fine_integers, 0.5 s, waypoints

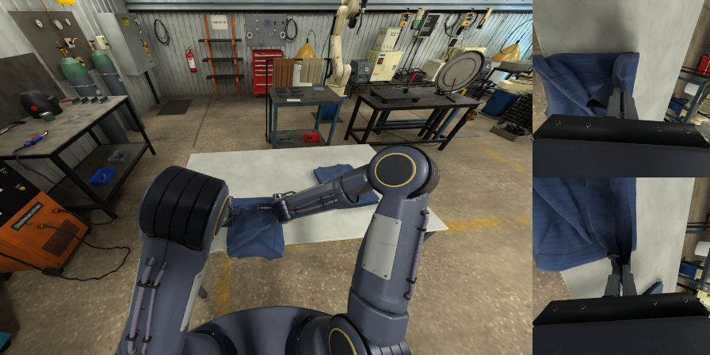R 522 -106 986, 62 -2 -79, 79 -3 62, 4. L 530 95 984, 61 -3 -79, 79 -3 61, 4. Base. Camera 56 -9 1608, 73 -7 -68, -10 -99 0
52165,-10566,98575,18686,17979,6245,378,53034,9519,98364,18757,17926,6130,353,0,0,0

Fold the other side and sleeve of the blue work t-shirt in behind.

47821,-10357,93980,18513,17807,6432,83,48634,9164,93879,18585,17710,6467,169,-2,1,0
